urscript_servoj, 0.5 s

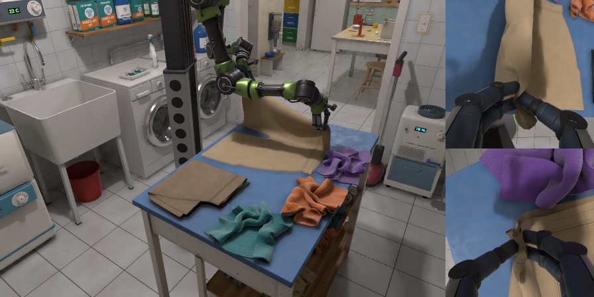R joints 21 11 87 52 -76 98, 610 -305 978, 29 11 -95, -55 -80 -26, 1, tips 0 -9 141, 12 9 144, -12 10 144. L joints -54 -23 133 37 -60 109, 261 -114 1075, 33 -41 -85, -40 -88 27, 0, tips 0 4 140, 12 -8 145, -12 -8 144. Torso joints 780. Base. Camera 397 -1647 1638, -16 85 -51, 99 16 -3
servoj([0.3682, 0.1960, 1.5156, 0.9023, -1.3260, 1.7058]) # right
rq_move(252) # right
set_thumb([0.000, -0.009, 0.141]) # right
set_index([0.012, 0.009, 0.144]) # right
set_middle([-0.012, 0.010, 0.144]) # right
servoj([-0.9395, -0.3972, 2.3248, 0.6384, -1.0487, 1.9048]) # left
rq_move(255) # left
set_thumb([0.000, 0.004, 0.140]) # left
set_index([0.012, -0.008, 0.145]) # left
set_middle([-0.012, -0.008, 0.144]) # left
set_torso([0.780])
set_base([0.000, 0.000, 0.0000])

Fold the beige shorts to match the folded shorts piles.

servoj([0.4398, 0.1751, 1.5495, 0.9643, -1.3633, 1.6454]) # right
rq_move(255) # right
set_thumb([0.000, 0.013, 0.128]) # right
set_index([0.012, -0.008, 0.136]) # right
set_middle([-0.012, -0.009, 0.135]) # right
servoj([-1.1197, -0.3507, 2.3275, 0.4517, -0.9547, 2.0539]) # left
set_thumb([0.000, -0.015, 0.128]) # left
set_index([0.012, 0.013, 0.134]) # left
set_middle([-0.012, 0.011, 0.134]) # left
